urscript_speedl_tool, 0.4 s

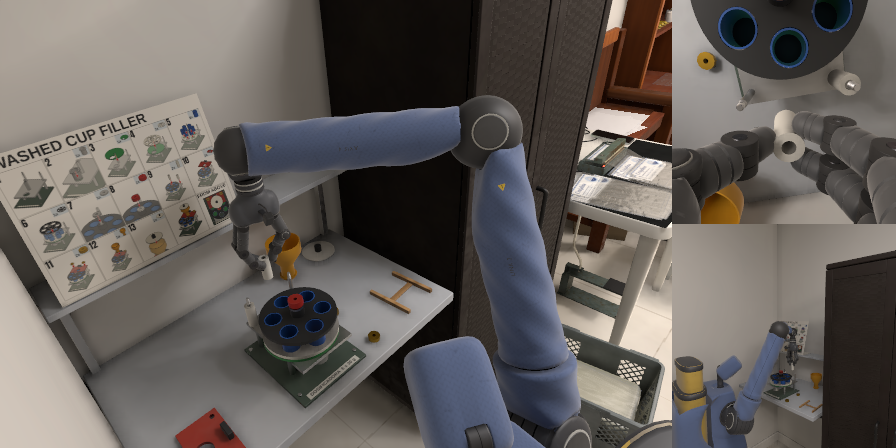R -226 612 839, -1 100 1, -87 -1 -50, 10, tips 0 -17 176, 15 15 178, -15 16 178. Base. Camera 838, -5 54 84, 100 10 0

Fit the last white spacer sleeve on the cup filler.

speedl(in_tool([0.023, -0.109, -0.021, 0.00, 0.01, 0.25]), a=5)
rq_move(255)
set_thumb([0.000, 0.000, 0.000])
set_index([0.000, 0.000, 0.000])
set_middle([0.000, 0.000, 0.000])
set_base([0.000, 0.000, 0.000])
